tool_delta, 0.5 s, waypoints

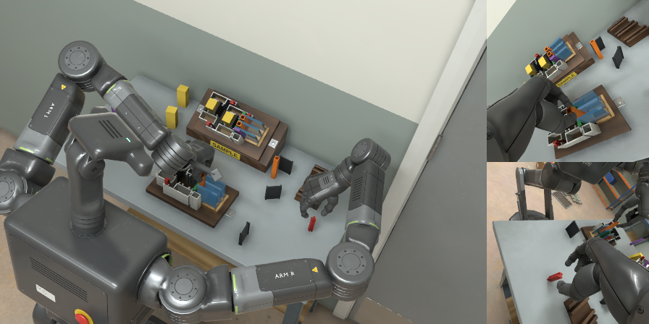R 263 1195 800, 0 100 0, -99 0 -16, 19, tips 15 23 124, 15 70 125, 6 44 75, -10 40 66, -21 39 60. L -28 1155 878, 0 100 4, -47 4 -88, 2, tips 16 -35 124, 17 -58 125, 6 -46 62, -10 -42 56, -22 -42 51. Base. Camera 1277, 5 78 62, 100 -7 0

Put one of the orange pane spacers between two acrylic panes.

R500500501500500501499i500500500m500500500r500500500l500500500 L501501523500500499498t501490497i501509497m500501501r500500500l500500500 B500500500
